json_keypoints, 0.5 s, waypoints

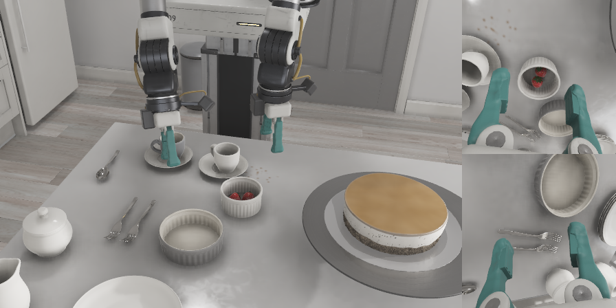R 533 5 141, 31 18 -93, 81 47 36, 60. L 432 192 153, 0 0 -100, 89 45 0, 60. Camera 1323 303 676, -83 -18 -53, -22 98 1
{"right": {"points": [495.7, -15.8, 253.5, 500.6, -13.3, 127.1, 565.3, 24.2, 155.7]}, "left": {"points": [431.9, 192.2, 273.1, 467.8, 210.0, 153.1, 396.2, 173.7, 153.1]}}

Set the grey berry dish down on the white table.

{"done": true}
